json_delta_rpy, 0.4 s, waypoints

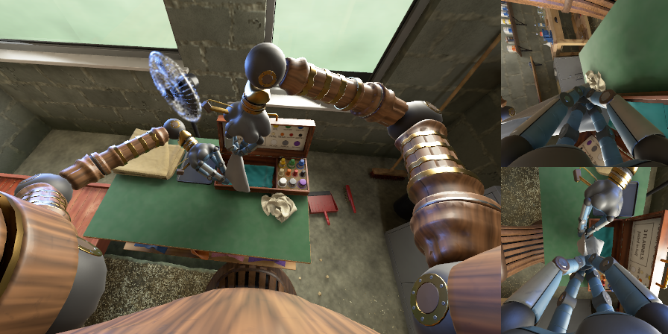R 480 68 1214, 0 24 -97, 71 -69 -17, 0, tips 0 -8 180, 10 0 181, 0 12 184, -10 2 183. L 479 129 1015, -49 -75 -44, -43 65 -63, 0, tips 0 10 181, 11 3 184, -1 -8 183, -11 0 182. Camera 104 5 1707, 53 4 -85, 7 -100 0

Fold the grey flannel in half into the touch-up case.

{"right": {"position": {"x": 0.8, "y": -4.0, "z": 1.6}, "thumb": {"thumb_x": 0.0, "thumb_y": 26.7, "thumb_z": -18.6}, "index": {"index_x": -38.6, "index_y": 0.0, "index_z": -30.2}, "middle": {"middle_x": 0.1, "middle_y": -46.7, "middle_z": -32.8}, "ring": {"ring_x": 43.9, "ring_y": -2.9, "ring_z": -32.2}}, "left": {"position": {"x": 0.2, "y": 2.7, "z": 4.2}, "rotation": {"roll": 1.5, "pitch": -0.5, "yaw": 0.7}, "thumb": {"thumb_x": 0.0, "thumb_y": -30.0, "thumb_z": -20.2}, "index": {"index_x": -44.7, "index_y": -3.0, "index_z": -32.5}, "middle": {"middle_x": 0.6, "middle_y": 44.8, "middle_z": -31.0}, "ring": {"ring_x": 41.6, "ring_y": 0.1, "ring_z": -31.0}}}
